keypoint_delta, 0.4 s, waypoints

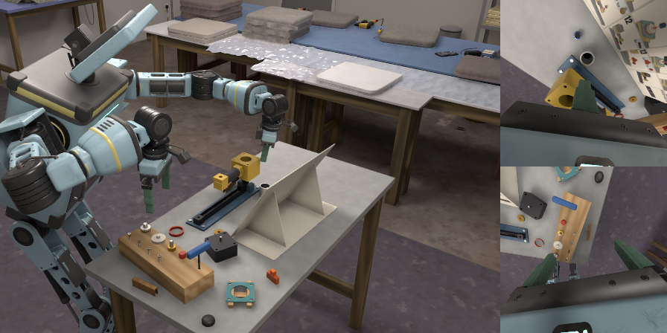R -225 726 1152, 0 100 0, -19 0 -98, 110. L 65 882 1668, -16 99 1, -5 0 -100, 0. Base. Camera 1042, 1 48 88, 100 -2 0

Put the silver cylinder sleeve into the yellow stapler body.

R500501500500499500500499500 L509580495496500504499500504
